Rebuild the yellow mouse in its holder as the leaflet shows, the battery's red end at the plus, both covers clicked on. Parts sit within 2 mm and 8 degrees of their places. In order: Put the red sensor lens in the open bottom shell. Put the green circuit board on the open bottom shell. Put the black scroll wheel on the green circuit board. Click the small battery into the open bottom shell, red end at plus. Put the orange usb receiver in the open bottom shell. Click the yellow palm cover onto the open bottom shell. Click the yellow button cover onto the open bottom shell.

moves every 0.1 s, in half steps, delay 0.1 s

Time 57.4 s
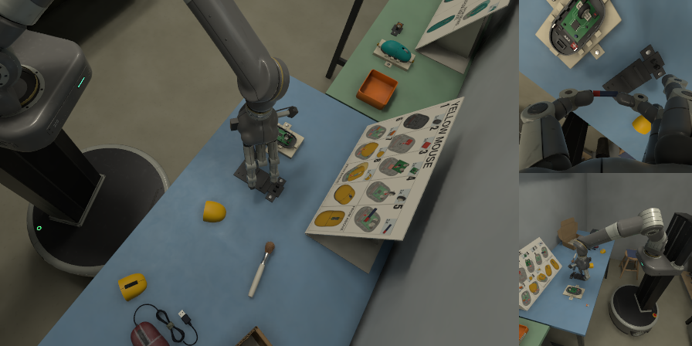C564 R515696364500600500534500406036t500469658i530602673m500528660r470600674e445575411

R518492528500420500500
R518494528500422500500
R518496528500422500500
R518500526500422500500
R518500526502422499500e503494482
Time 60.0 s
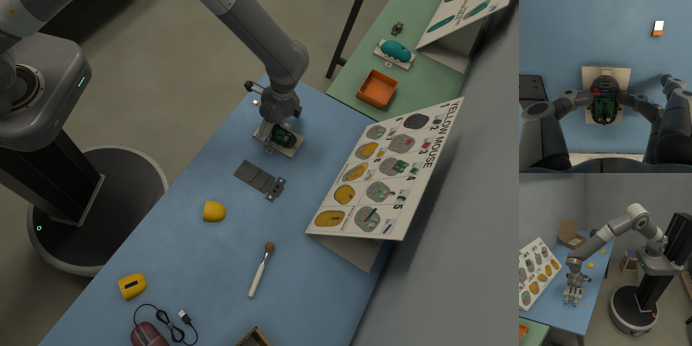C564 R530707387500600501554499584036t500469658i530600674m500528660r470600674e452576395

Rt500503499m500493497
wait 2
Rt500502500m500497499
Rt500501500m500500501
Rt500498500m500502500
Rt500497500m500503500
Rt500496500m500504500
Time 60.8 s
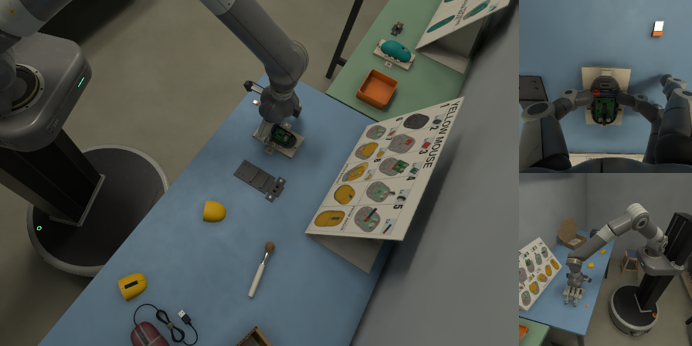C564 R529707387500600501554499584037t500468658i530600674m500528660r470600674e452576395

Rt500498500
Ri500512493r500512493
Ri500518489r500515491
R502496499i500519488r500516490
R500488500i500514490r500512492
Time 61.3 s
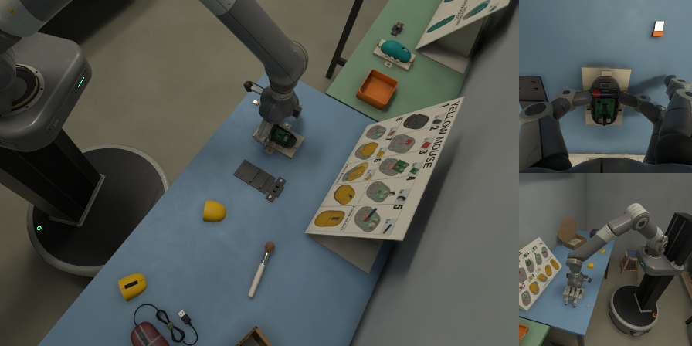C564 R529707387500600501554499584043t500465658i530609669m500532661r470608669e452576395

R500486500i500508493r500510493
Ri500505496r500508494
hold
R499500498r500502498
hold
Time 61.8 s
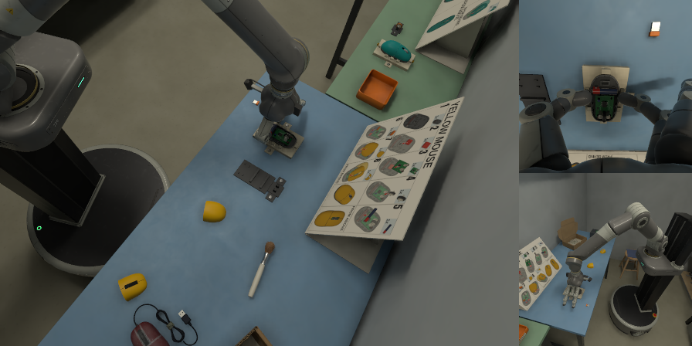C564 R530705387501600501554499584043t500465658i530624657m500532661r470624658e452575395

hold
Rt500506500m500495500
Rt500514500m500487500
hold
Rt500511500m500493500
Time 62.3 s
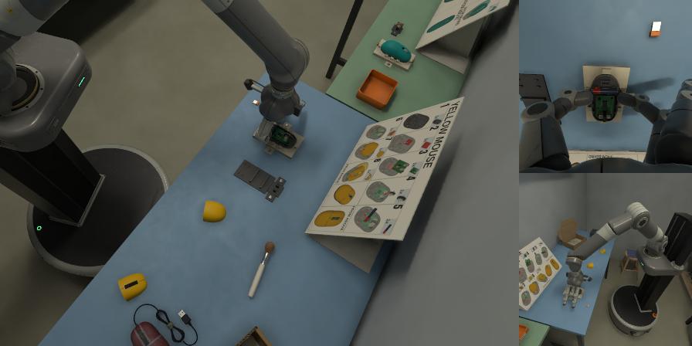C564 R529705387501600501554499584029t500473658i530624657m500525661r470622659e452575395

Rm500495499
Rt500496499i500499501m500496498r500502498
Rt500498499i500500499m500497499r500503497
hold
Rt500502499i500498501m500497499r500501499
